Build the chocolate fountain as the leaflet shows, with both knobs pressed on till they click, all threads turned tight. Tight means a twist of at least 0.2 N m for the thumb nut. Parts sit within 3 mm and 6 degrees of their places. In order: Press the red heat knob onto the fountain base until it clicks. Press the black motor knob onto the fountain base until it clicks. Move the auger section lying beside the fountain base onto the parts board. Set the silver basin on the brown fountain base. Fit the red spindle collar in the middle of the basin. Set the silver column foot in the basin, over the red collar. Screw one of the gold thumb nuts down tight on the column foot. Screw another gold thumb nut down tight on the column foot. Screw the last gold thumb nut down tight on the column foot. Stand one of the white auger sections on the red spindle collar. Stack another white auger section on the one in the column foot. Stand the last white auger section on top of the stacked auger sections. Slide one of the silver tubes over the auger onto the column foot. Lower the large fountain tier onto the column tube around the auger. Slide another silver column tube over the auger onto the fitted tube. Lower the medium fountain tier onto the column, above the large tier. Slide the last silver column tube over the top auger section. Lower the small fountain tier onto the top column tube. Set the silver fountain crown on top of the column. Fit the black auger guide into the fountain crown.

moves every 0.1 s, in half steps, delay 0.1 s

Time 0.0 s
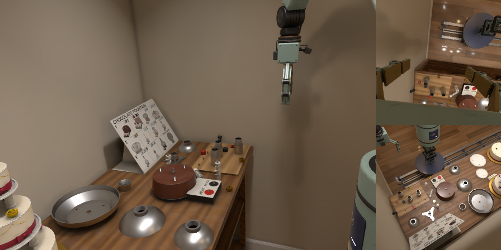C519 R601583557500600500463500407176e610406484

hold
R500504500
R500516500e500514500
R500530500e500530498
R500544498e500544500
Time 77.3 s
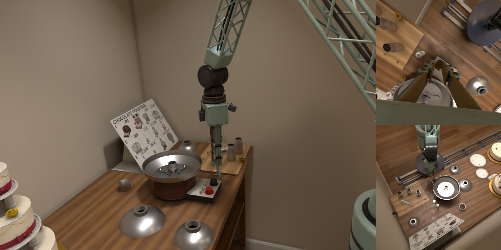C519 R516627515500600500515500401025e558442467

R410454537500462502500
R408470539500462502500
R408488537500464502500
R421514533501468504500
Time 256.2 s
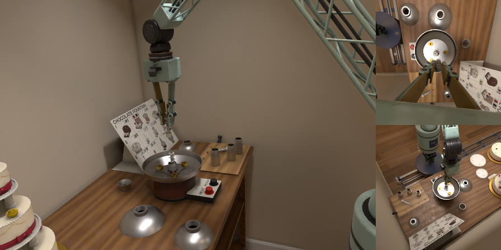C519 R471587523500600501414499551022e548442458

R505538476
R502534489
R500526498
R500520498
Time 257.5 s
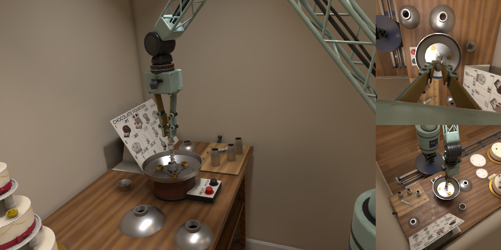C519 R472598519500600500415500552022e546444458

R500508500502498500500
R500508500
R500508500
R500508500
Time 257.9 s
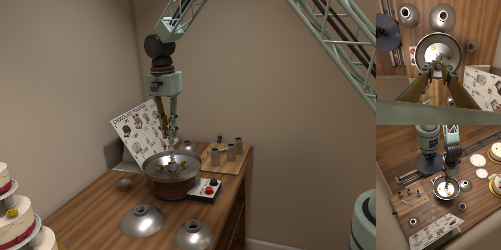C519 R472600519500600500414500551022e545444458

R500508500
R500510500
R500508500
R500508500
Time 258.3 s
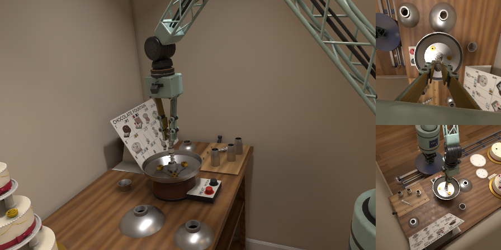C519 R472602519500600500414500551022e544445459

R500508500
R500506500
hold
hold
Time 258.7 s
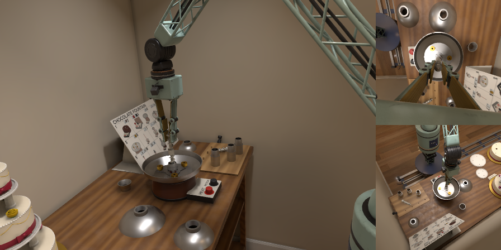C519 R472603519500600500414500551022e544445459

R500502500500500500512
hold
hold
hold
R500496500
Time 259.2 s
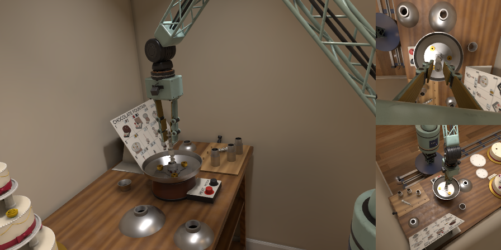C519 R472603519500600500414500551035e544445459

R500482500
R500462500
R500446500
R500440502
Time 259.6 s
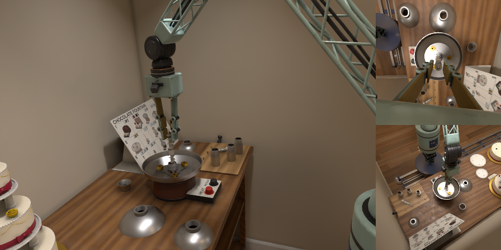C519 R472598519500600501414500551035e546443457

R507454513500502500500
R514474530502506498500
R525500554505512495500
R533518573509518492500
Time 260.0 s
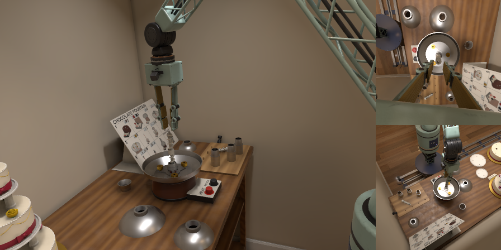C519 R474589523501600502416500554035e549441458

R542536587513524491500
R546546593514526489505
R548552594516528489500
R548556594516528487500
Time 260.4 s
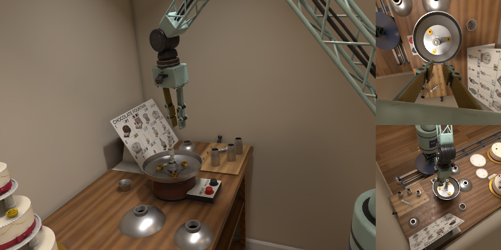C519 R483597541508599508426501567035e547448468

R548558592516528487500
R545562591515528485500
R547562588515528485500
R547564588515526483500
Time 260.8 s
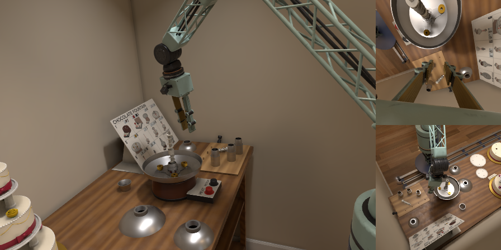C519 R492607558518598512440501580040e543457477

R549566588513526483500
R546570586513528483500
R548572584513528483500
R547572578512526481500
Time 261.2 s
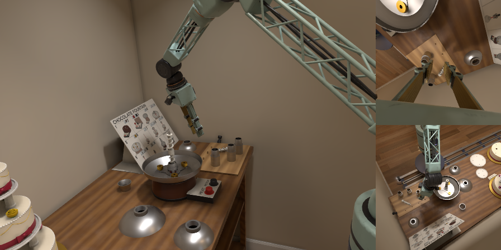C519 R503623578533593513460502592040e537478496

R546568572510524482500
R542564563509522484500
R537558550508516488500
R530550537507510493500
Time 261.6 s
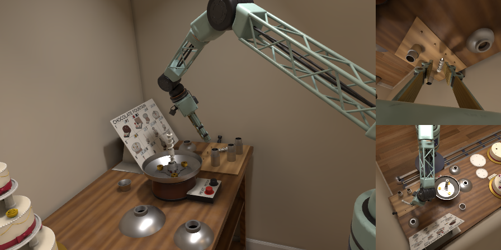C519 R511635591545589510475502597040e534493506

R523540522505504495500
R517532513504502497500
R513524505
R509518504
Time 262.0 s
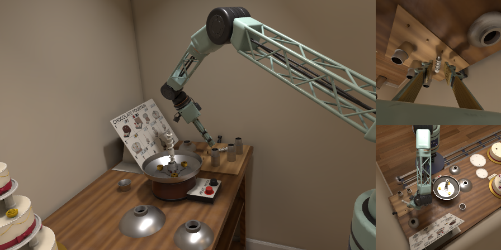C519 R516643597549587509481501598040e533503512

R506510501
R504506501
hold
hold
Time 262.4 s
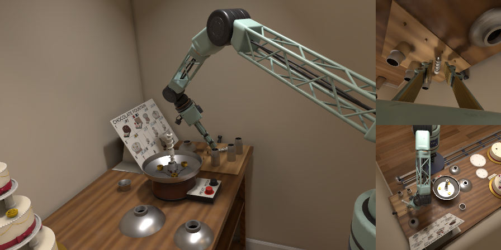C519 R518646597549587510481500598040e534504513

hold
R506512501
R513526501500498500500
R519536502
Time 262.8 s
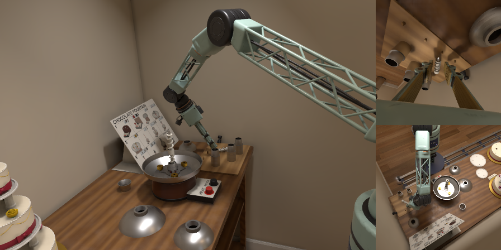C519 R519648597549587510481500598040e534504513

R519534502
R515528503
R511520502
R506510501
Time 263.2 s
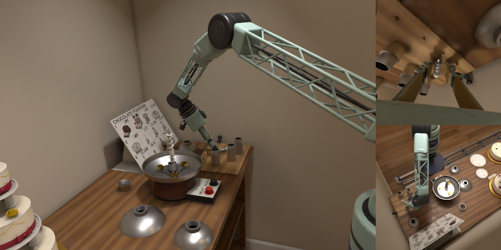C519 R522654598549587510480500598040e535507515

hold
hold
R500500500500500500471
hold
hold
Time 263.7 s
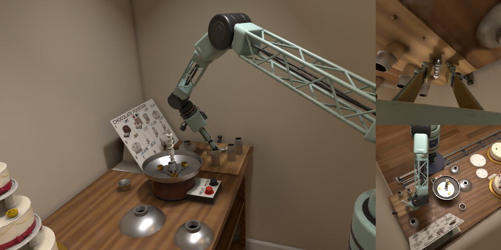C519 R523655598549587510480500598033e535507515

hold
hold
hold
hold
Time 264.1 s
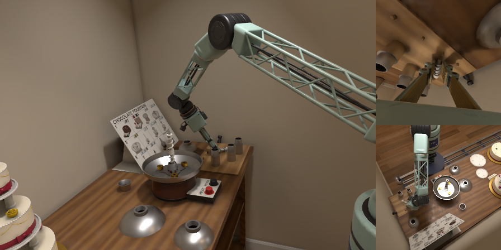C519 R523655598549587510480500598022e535507515

hold
R500482498
R498462498
R494440493499498506500
R491434487498498511500
R490434482495498515500
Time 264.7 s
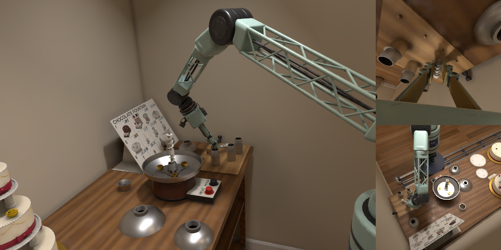C519 R522647597547588511479499598022e538498512

R485440479494496520500
R481434469491494526500
R475422458489494535500
R471416451488494539500
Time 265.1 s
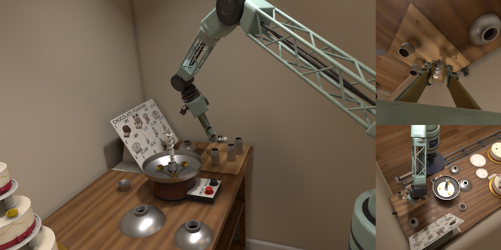C519 R518633592532594510475499597022e546480505

R469418447486494540500
R464420444484492540500
R464420442484492540500
R464422442484492540500
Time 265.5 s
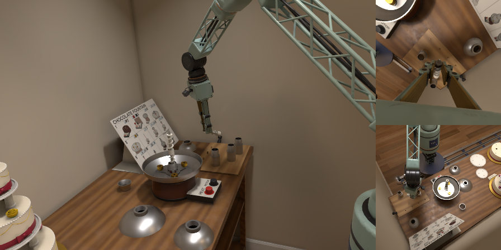C519 R512618582509599505470498595022e556465497

R463424438481492539500
R461426439481492539500
R460426437482492541500
R460428435482490541500
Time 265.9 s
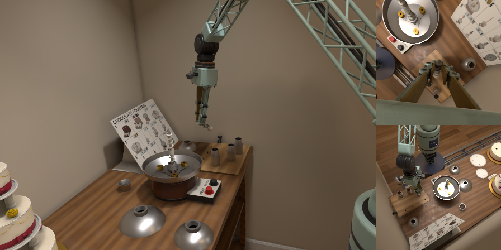C519 R505602569483598495465498594022e568452489

R460430435479490539500
R458432433479490539500
R457434429479490539500
R457436429479490539500
